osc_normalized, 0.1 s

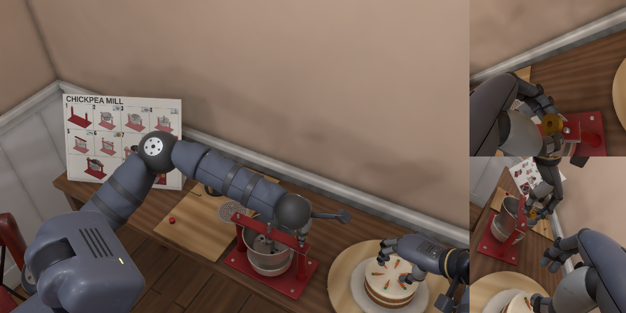R 584 -263 228, 3 34 -94, 7 94 34, 36, tips 15 21 124, 24 73 126, 6 72 125, -10 40 66, -21 39 60. L 553 -39 198, 0 0 -100, -82 -57 0, 21, tips 15 -27 124, 24 -63 125, 6 -64 125, -10 -43 56, -22 -42 50. Camera -11 -473 1096, 49 56 -67, 70 -71 -9

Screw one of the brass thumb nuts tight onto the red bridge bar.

[0.000, 0.000, 0.000, 0.000, 0.000, 0.000, 0.25, 0.000, 0.000, 0.000, 0.000, 0.000, 0.000, 0.000, 0.000, 0.000, 0.000, 0.000, 0.000, 0.000, 0.000, 0.000, 0.002, 0.002, -0.017, 0.000, 0.000, 0.000, 0.86, 0.000, 0.000, 0.000, 0.000, 0.000, 0.000, 0.000, 0.000, 0.000, 0.000, 0.000, 0.000, 0.000, 0.000, 0.000]
